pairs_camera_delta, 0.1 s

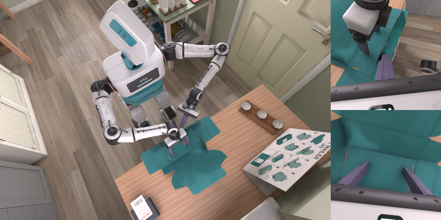R 95 248 1150, 24 60 76, -83 53 -15, 110. L 103 119 1157, -28 83 48, -85 -45 27, 0. Base. Camera 1954, -9 -40 -91

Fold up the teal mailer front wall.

R: position x=-2 y=+3 z=+12 rotation rx=+0.5 ry=-0.8 rz=-0.5 grip=+1 | L: position x=+12 y=+18 z=-1 rotation rx=-0.6 ry=+0.0 rz=-0.4 grip=+1 | base forward=+0 left=+0 turn_left=+0.0
